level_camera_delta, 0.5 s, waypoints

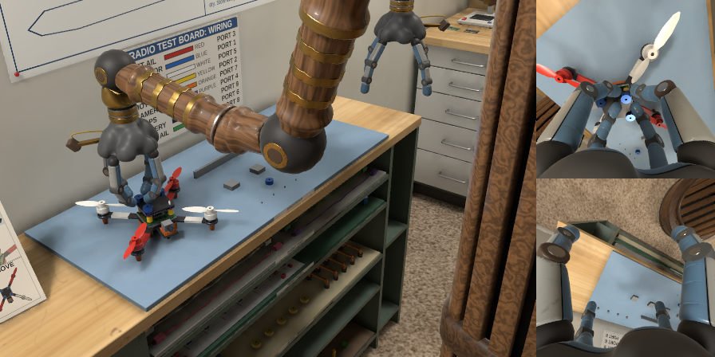R 324 537 1478, 0 100 0, -83 0 -55, 195, tips 0 -110 179, 109 0 179, 0 109 179, -109 0 179. L -309 642 1088, 1 100 0, -92 1 40, 30, tips 0 25 179, 24 0 178, -1 -25 178, -26 0 179. Base. Camera 1598, -2 49 87, 100 3 0

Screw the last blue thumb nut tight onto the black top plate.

R500500500 L510477506500497500501t500500499i501500501m501500501r500500500 B500500500
